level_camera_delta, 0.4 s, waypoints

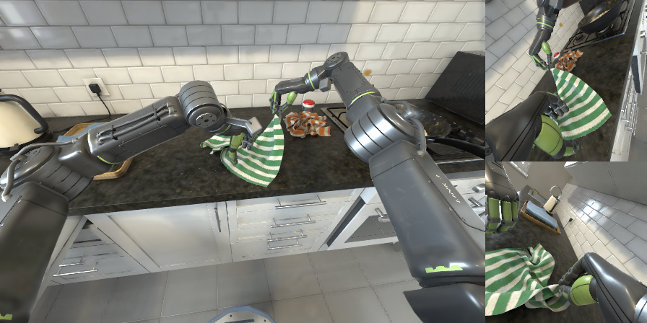R 125 290 599, -28 95 11, -90 -30 33, 0, tips 16 40 124, 21 50 126, 4 52 127, -12 47 122, -27 49 109. L -3 322 394, 4 100 6, -52 7 -85, 55, tips 15 -11 125, 21 -82 125, 4 -82 125, -13 -82 122, -27 -85 110. Base. Head -5 42. Camera 1357, 0 67 74, 100 0 0

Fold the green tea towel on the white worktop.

R508524493500500500501t504534482i498479490m500488494r500500500l499501500 L533518507501499500500t499501500i501499501m500500500r500500500l500500500 B500500500 E499500
